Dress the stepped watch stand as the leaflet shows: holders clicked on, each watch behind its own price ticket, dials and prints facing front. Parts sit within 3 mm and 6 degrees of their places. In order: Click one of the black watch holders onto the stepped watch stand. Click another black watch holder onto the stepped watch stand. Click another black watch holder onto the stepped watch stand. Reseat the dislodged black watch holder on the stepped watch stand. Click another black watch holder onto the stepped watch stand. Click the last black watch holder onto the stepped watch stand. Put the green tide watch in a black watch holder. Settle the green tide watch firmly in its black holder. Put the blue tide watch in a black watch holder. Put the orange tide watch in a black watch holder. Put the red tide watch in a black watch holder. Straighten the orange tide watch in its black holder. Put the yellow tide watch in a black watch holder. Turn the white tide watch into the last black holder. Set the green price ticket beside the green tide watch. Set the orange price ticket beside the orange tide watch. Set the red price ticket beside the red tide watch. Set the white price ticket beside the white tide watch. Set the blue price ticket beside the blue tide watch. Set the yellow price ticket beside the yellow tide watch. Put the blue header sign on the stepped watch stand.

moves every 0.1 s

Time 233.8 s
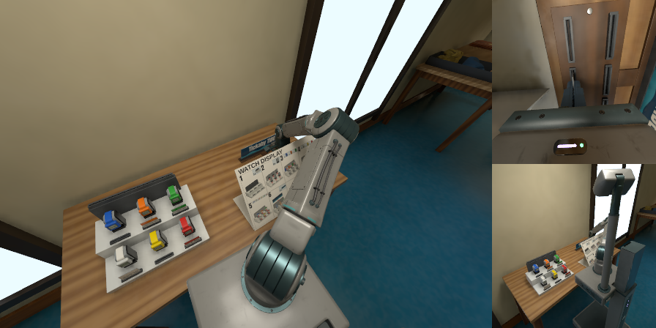C548 R541695421500600501444499583001e559583353

hold
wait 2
R499494500
R498487500
R494474497
R489464493
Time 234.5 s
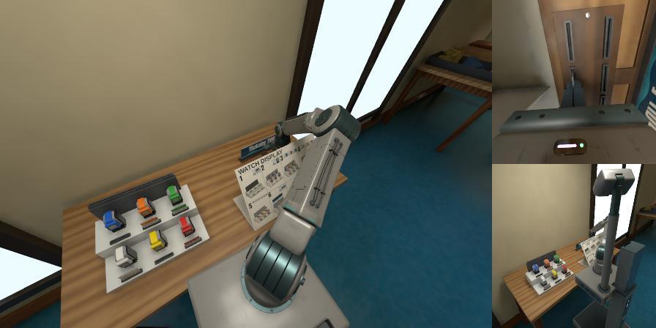C549 R540690420500600501444499583001e559579351

R482454488500501501500e495467483
R475449483e493463479
R469448479
R465452477
R460460474499500501500
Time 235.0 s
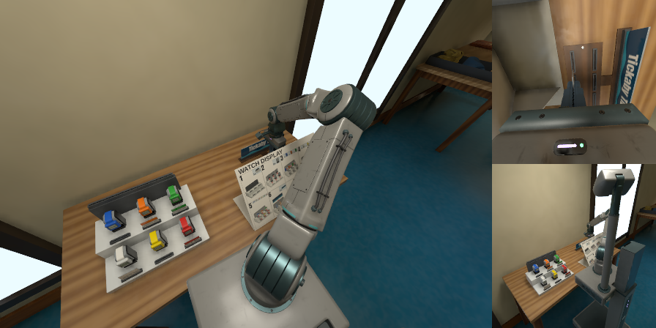C548 R527665412499600501445498583001e554560341

R456468471
R451475467498500501500
R448481465
R446486465499501501500e478480487
R446489464
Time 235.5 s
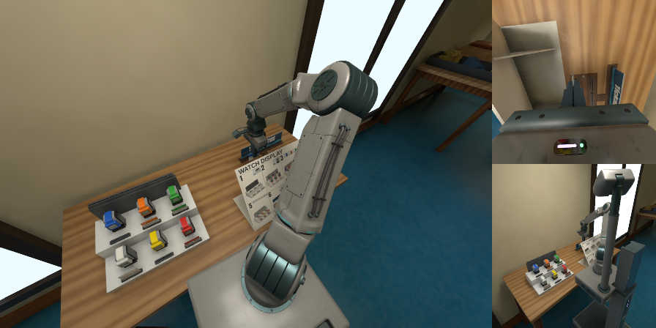C548 R502653395498600500445499583001e543546332

R446492464499501501500
R445494464
R445495464499500501500
R445495463499500502500
R446495463499501502500
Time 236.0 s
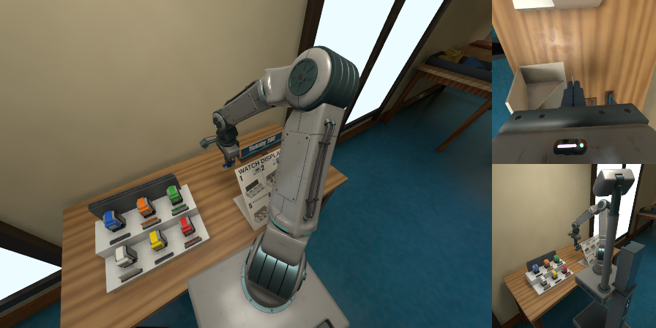C548 R478650377497600499446499584001e529539327

R445495464e475495498
R445495464499500501500
R446495464499500501500
R446495464499501501500
R445495464499501501500
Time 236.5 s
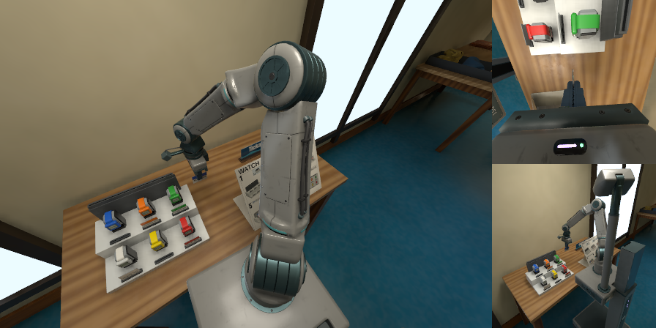C548 R447647356495600498447499585001e514537325

R445496464
R445497464499500502500
R445499464
R446501464
R446504464499501501500
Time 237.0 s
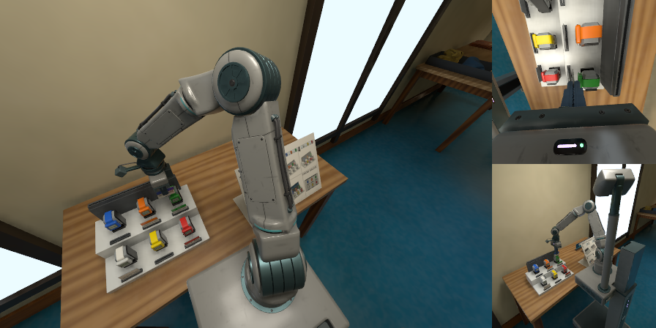C548 R419646337493600496447499585001e496540326

R445507464e459516504
R446510464e457518503
R446511464500500502500e456519500
R447513465
R450516466499501502500
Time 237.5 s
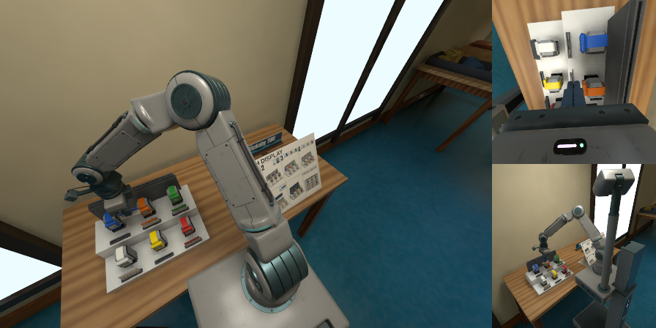C548 R392651318491600496448499586001e474549326

R458523472
R468529479
R481532488
R490530494
R497521499
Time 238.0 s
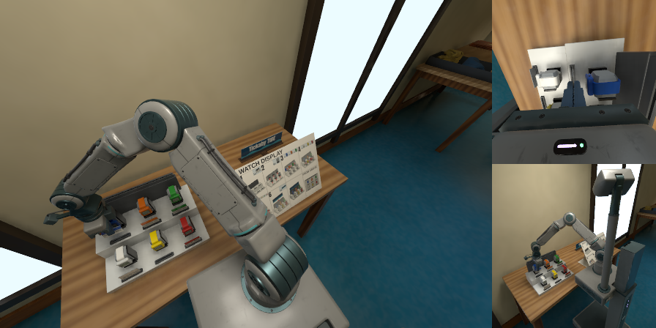C548 R378664308491599495449500586001e458560324

R499512500
hold
R501501500
hold
hold
hold
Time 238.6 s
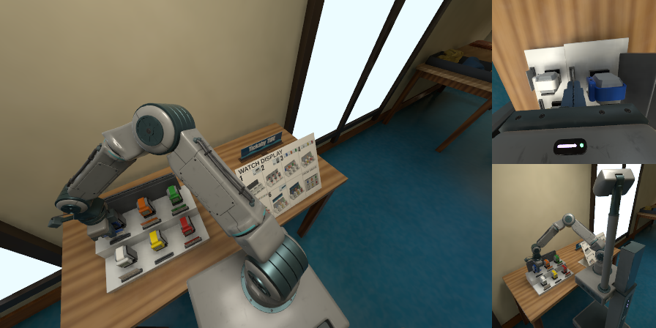C548 R378668308490599495449500586001e456562324

R501505499
R502510498
R501513498
R501511499
R502507501501500500500
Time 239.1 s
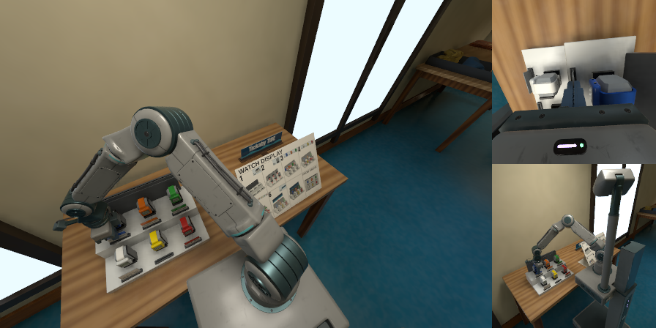C548 R378673307490599495449500586001e455563324

R503503502501500499500
R502502502503500496500
R500504500504500492500
R498506499504500493500
R498506499502500496500
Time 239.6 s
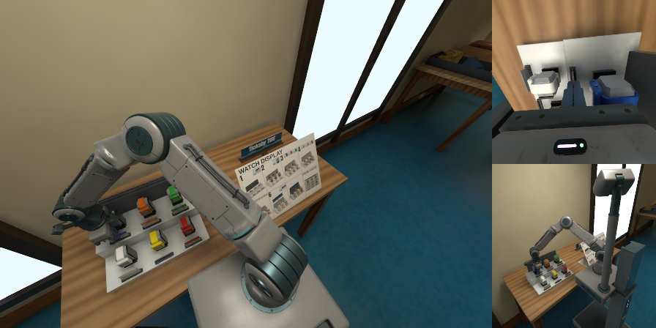C548 R378674308499600500449499586001e451565321

R499505500501500499500
hold
hold
R499505500499500501513
hold
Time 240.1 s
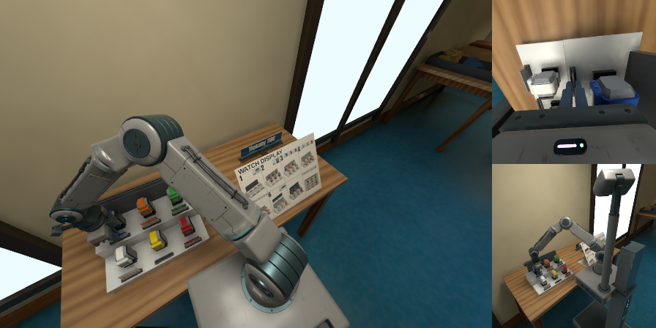C548 R378675307500600501449499586014e449566320

R499504500
hold
hold
hold
hold
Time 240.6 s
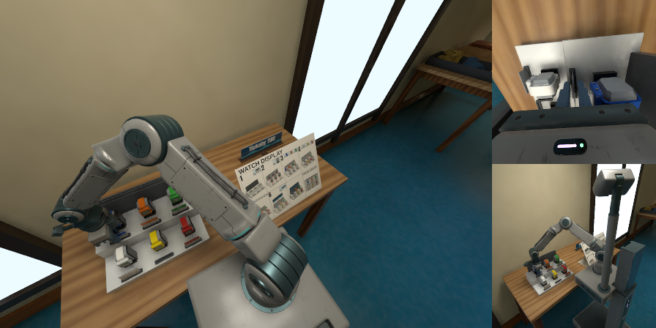C548 R378675307500600501449499586014e450566320

R501494500
R501486500
R501472500
R502460502500501500500e516482499
R510454507500505500500e523476499
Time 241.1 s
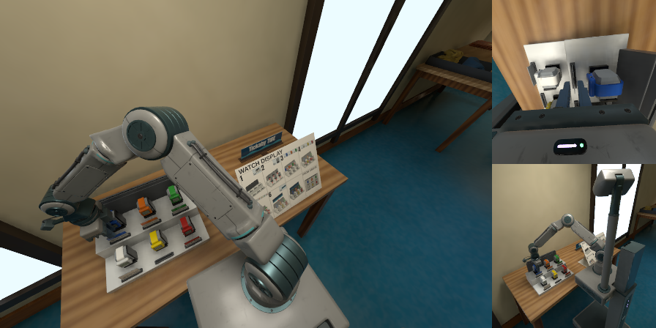C548 R379663308499600501450499586014e454561320

R520456513500510500500e529472499
R533467522500516500500
R543480529500521500508
R551493535499525499500
R555500537499527499500
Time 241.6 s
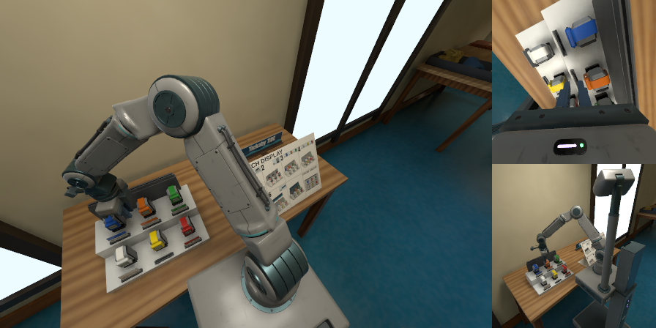C548 R398651322500600500482500598015e471546320

R556504537500527500500
R557505537500527500500
R556505537500527500500
R556506538500527499500
R556506538500527499500
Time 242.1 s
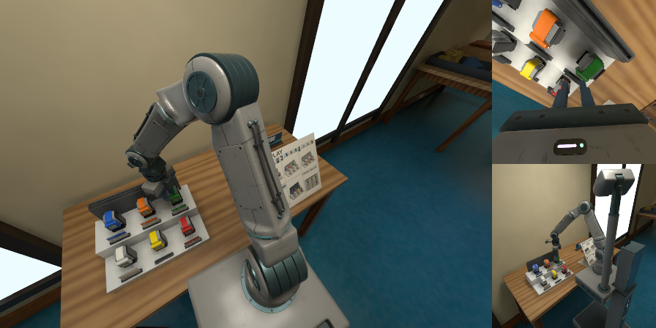C548 R427654341500600501529500596022e488538318

R556505538500527500500e527493502
R557505538500528500500e527495503
R557505538500527500500
R556505537500527500500
R556505537500527500500
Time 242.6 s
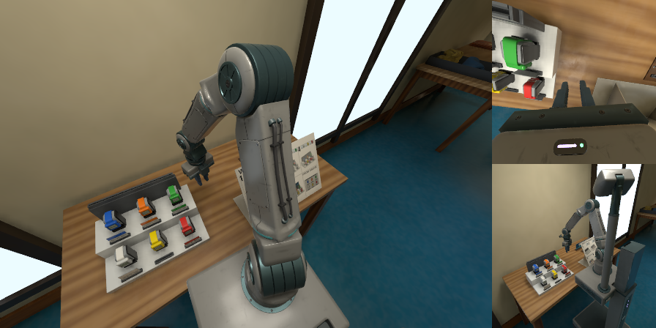C548 R455656361499600500570500571022e501535320

R556506537500527499500
R556506537500527499500
R556505537500527500500
R557505537500528500500
R557505538500528500500
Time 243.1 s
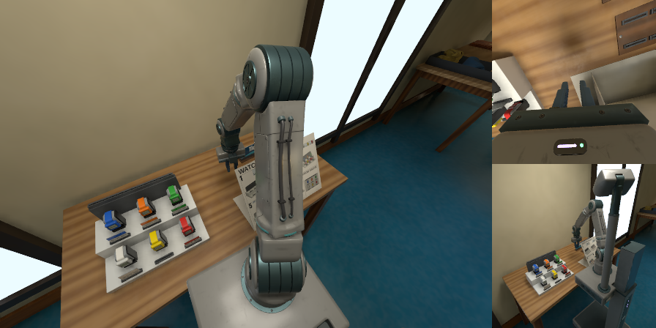C548 R484659381500600500596500529022e510537325

R556506537500527499500
R556506537501527499500
R556506537501527500500e520514519
R556507537501527500500e522516521
R556509537500527500500
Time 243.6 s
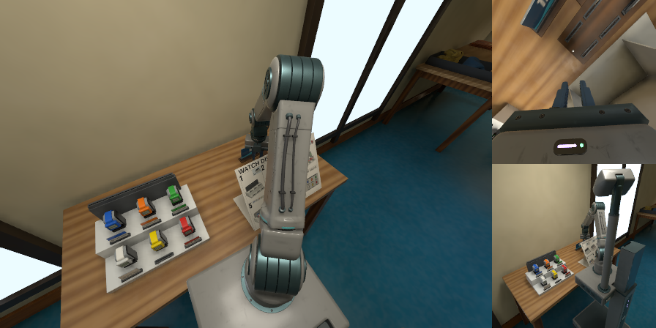C548 R512663401500600500598500482022e520544335

R554514536500526500500
R553518535500526499500
R553523534500526499500
R552525534501525500500
R552527534501525500500
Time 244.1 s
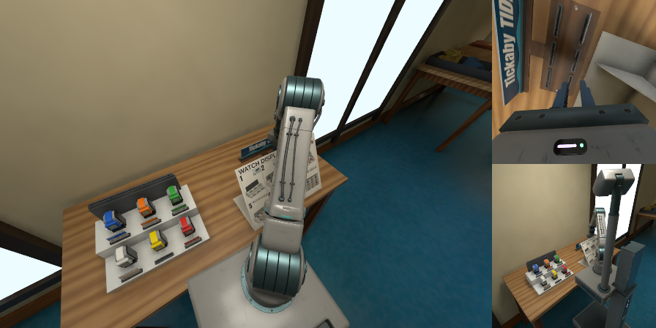C548 R539673419500600500580500440022e529558348

R551527533501524500500
R545524529501522499500
R537520524501518499500
R525513517501512500500
R514508510500507500500
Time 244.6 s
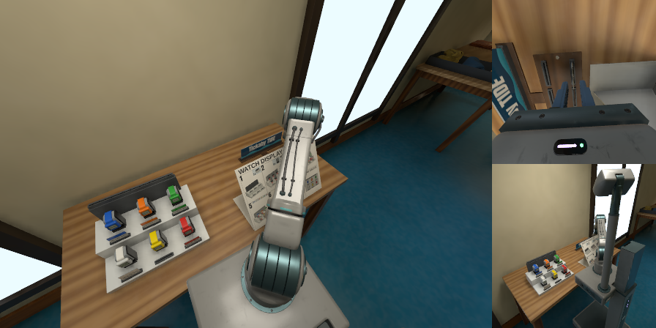C549 R558683431500600500558500418022e537577359

R506503505
hold
R500500500501500500500
hold
hold
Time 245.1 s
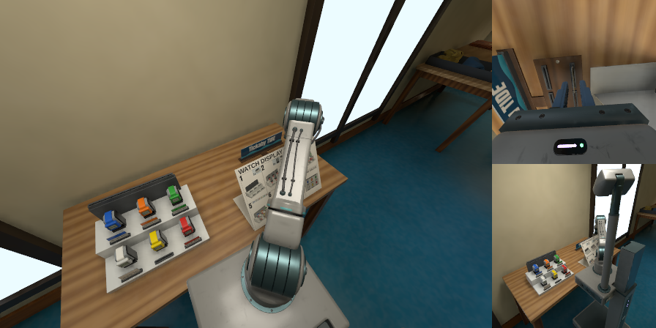C548 R559684432500600501556501417022e537579360

hold
R499508501
R498517501
R498524501
R500524501
R500518500
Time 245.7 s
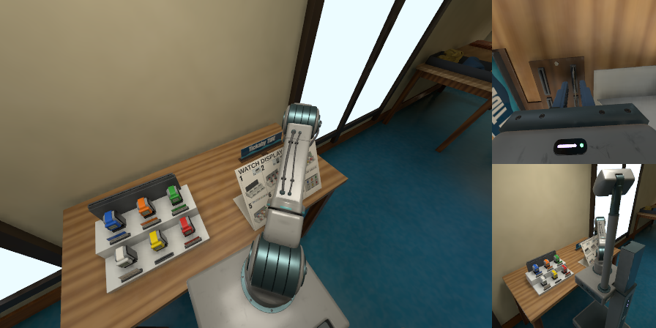C549 R558691433500600501556500417022e538584362

R500510500
R500503500
hold
R500500500500500500478
hold
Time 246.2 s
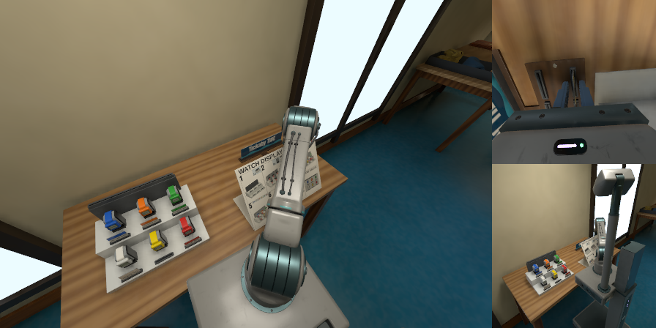C548 R558695433500600501556501417005e538586363

hold
hold
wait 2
R500494499
R498487499
R493477495501500500500
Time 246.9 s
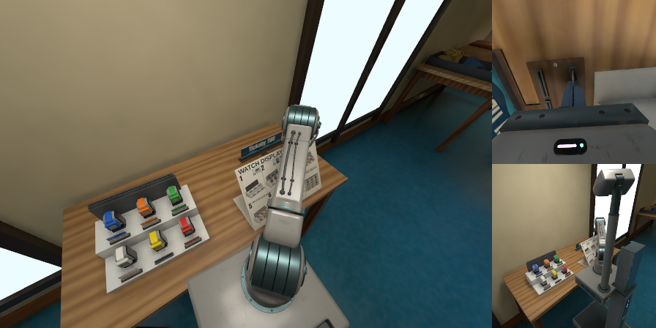C549 R558692432500600501556501417001e537584362

R485470490e494469487
R474464483
R464463477
R456464472500500499500
R452466469
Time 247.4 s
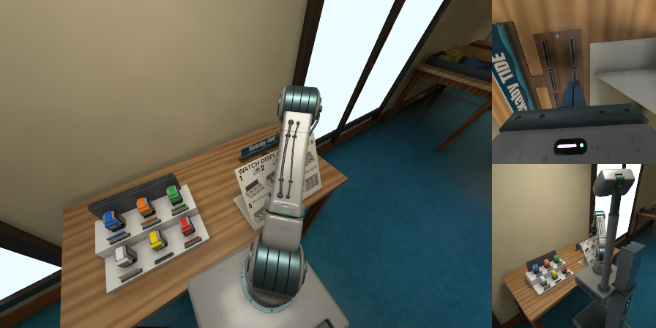C548 R544675423501600502556501417001e529564353

R451467467500501499500
R452468467
R452468467
R452469467
R451471466500501499500
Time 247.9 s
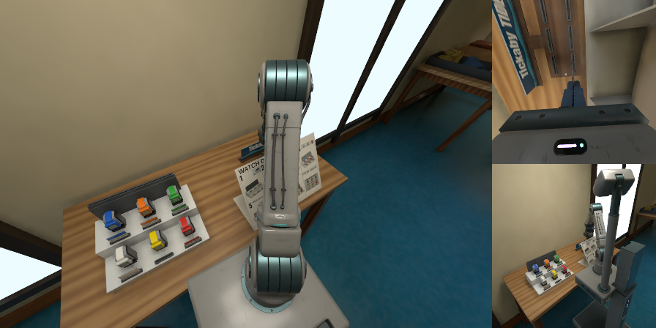C548 R520659406502600503556501417001e515545336

R451474464
R451478462
R451482461500500499500
R450486459
R450489458500501499500
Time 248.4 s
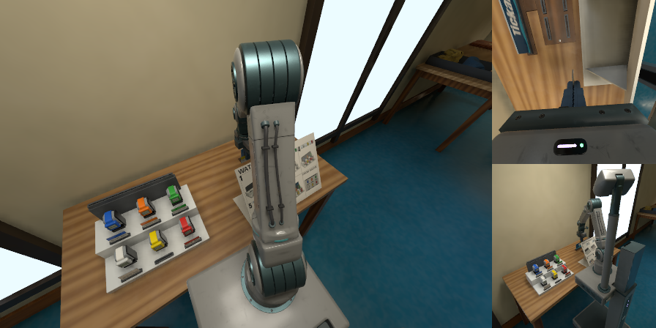C548 R495648386504600504555501416001e505533317

R451491457
R452493456
R453496454500500500500
R454500453500501499500
R455505452
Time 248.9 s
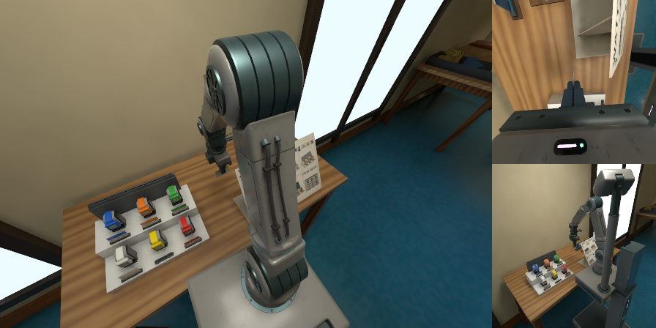C548 R471645363505600504554501416001e500528302

R456508452500500499500
R457509451
R458509450501500500500e489500491
R459509449501501500500
R460509449500501499500
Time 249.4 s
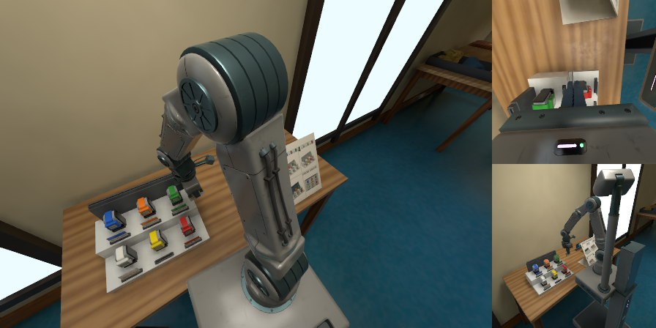C548 R449650337506600506553502415001e494528296

R460510448
R461510448500501499500
R463512449
R464516450
R468525456500500500500
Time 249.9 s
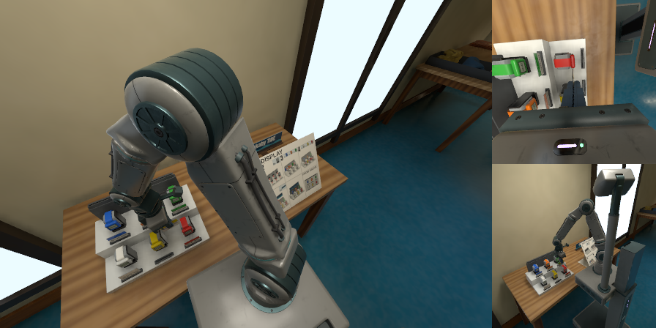C548 R430656310508600506552501415001e481531292

R473535462
R480545471
R486550480500500500500
R492547488
R496538494
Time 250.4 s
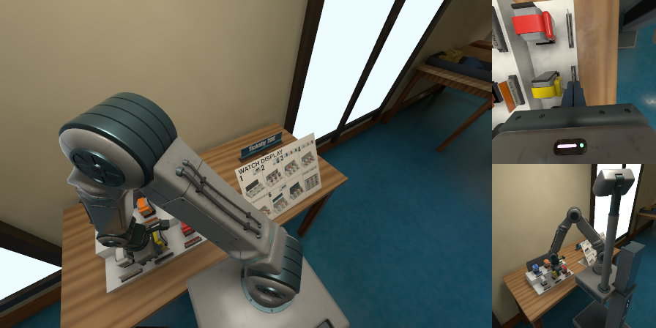C548 R421678296509599506552500415001e460543290

R498523498e481514495
R500512500
hold
hold
hold
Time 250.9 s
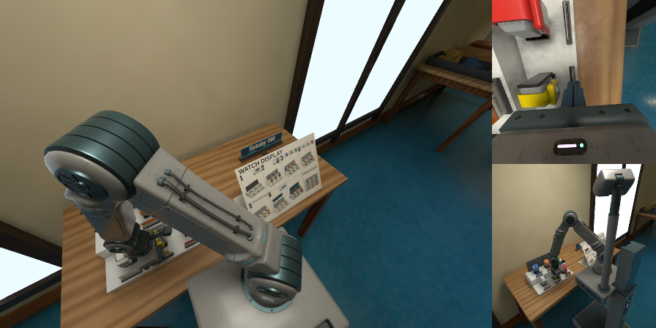C548 R420685295508599506552501415001e454547289

hold
hold
R499503502
R499506503500501500500
R499509502
R500509501
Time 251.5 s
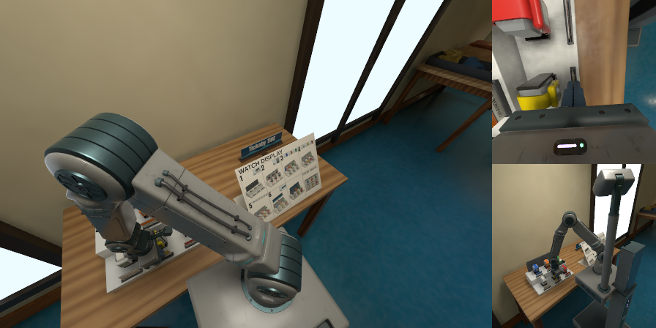C548 R420687296508599506551501414001e452549289

R498506499e494505496
R497503499499500501500e497502495
R497505499497500505500e500501503
R499507500496500508500e504500513
R500509500496500508500e503501515
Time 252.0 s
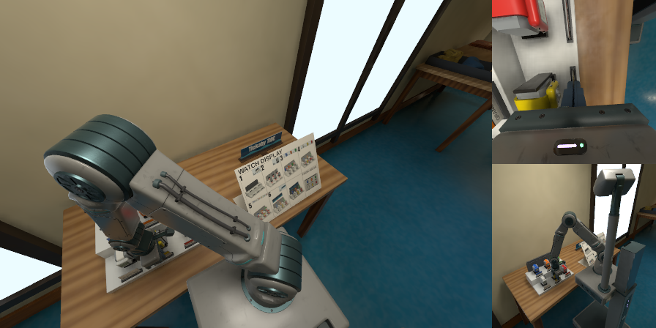C548 R419688296504600503551501414001e452549290

R501510501497500505500
hold
hold
R501501501
R501494501500500499500
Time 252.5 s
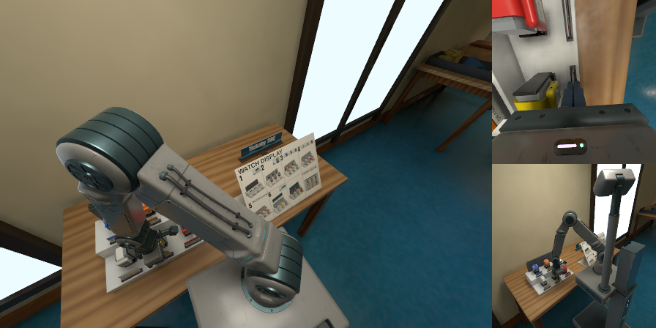C548 R419688296500600501551501414001e454548293

R501489501502500495500
R501487500505500492500
R500492500505500493500
R500497500
hold
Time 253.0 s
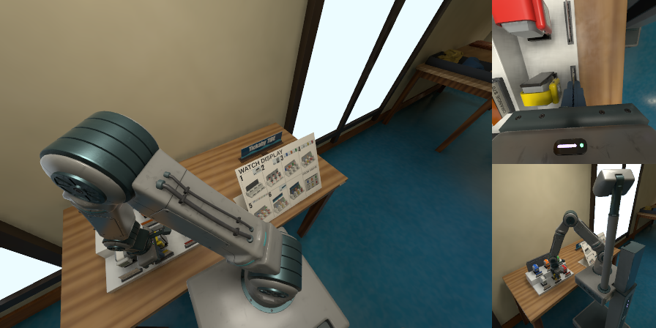C548 R420684296509599506551500414001e454547287

hold
hold
hold
hold
R500504500
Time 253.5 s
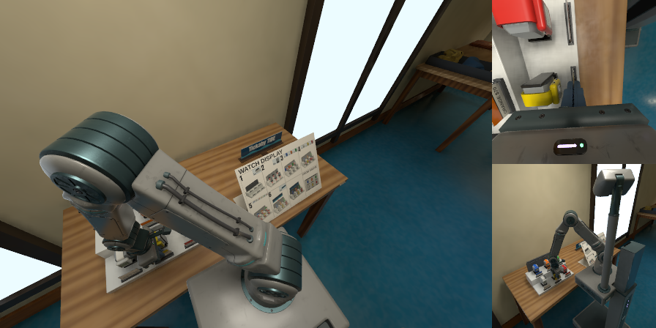C548 R420684296509599506551501414001e454547287

R500508499
R500511499
R500510499
R499507499
R497504498499500501500
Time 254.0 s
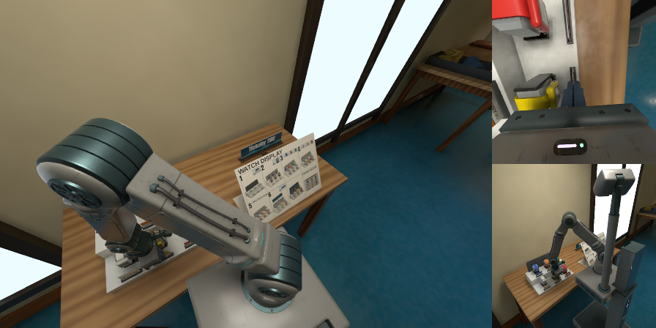C548 R420687296508599506551501414001e451549287

R497506498497499504500
R499508499495499508500
R500509500496500507500
R500510500498500504500
R500509500499500501500
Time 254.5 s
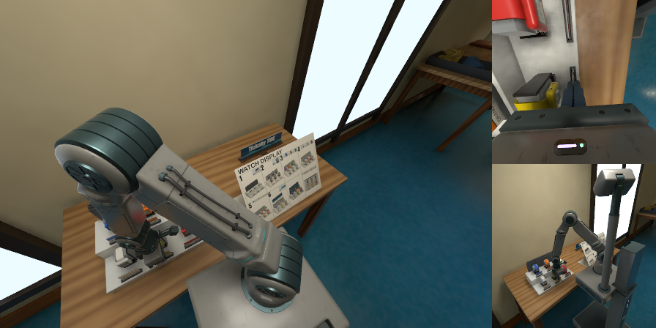C548 R420688296499600501552501415001e453548292

hold
hold
R500504499
R500500499
R498499498
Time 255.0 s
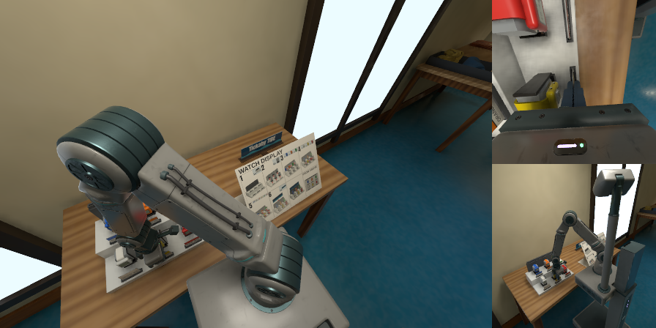C548 R420688296500600500552500414001e454548292

R496499497500500501500
R497500498498500504500
R500502500496500506500
R501503501495500508500
R501503501496500507500
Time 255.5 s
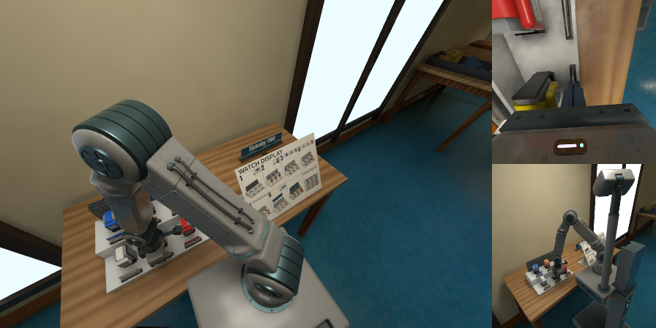C548 R419689295491599495552501414001e456548297

R502502500
R501502500
hold
hold
R501502500500500500513
hold
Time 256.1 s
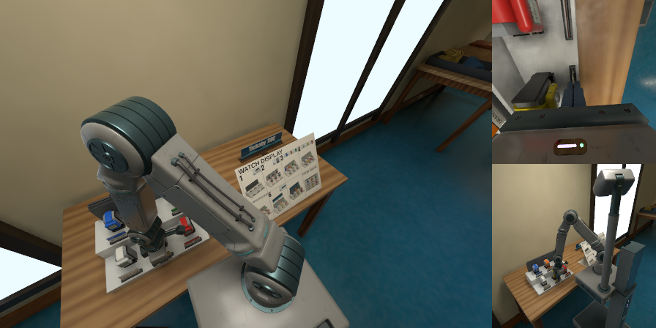C548 R420689295489599494552501414005e456548300

hold
hold
hold
hold
R500494500
R500487500
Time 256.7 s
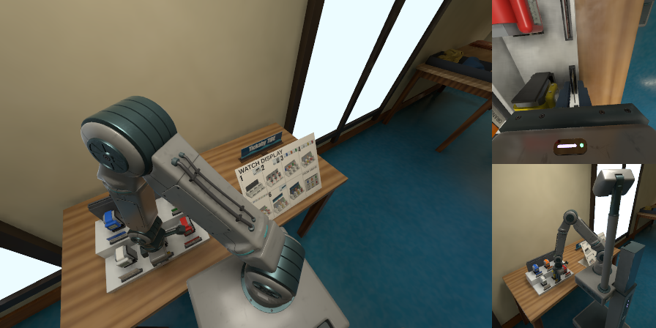C548 R420688295489599494552501414014e457548300

R501474501
R502462504
R506453511
R513452519e549474503
R521460531500499499500
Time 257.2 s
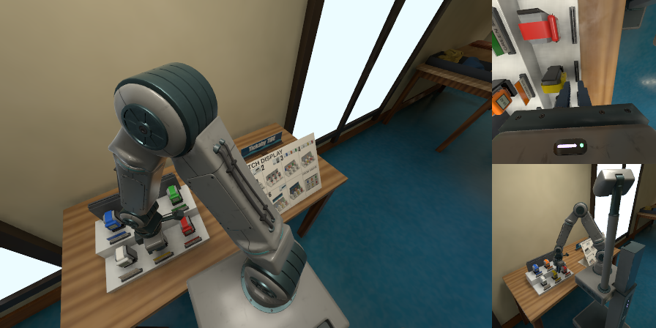C548 R423667301489599495552501414014e474536299

R527470541500499499512
R531480548
R534486552500500498500
R536489554
R536490554501499498500
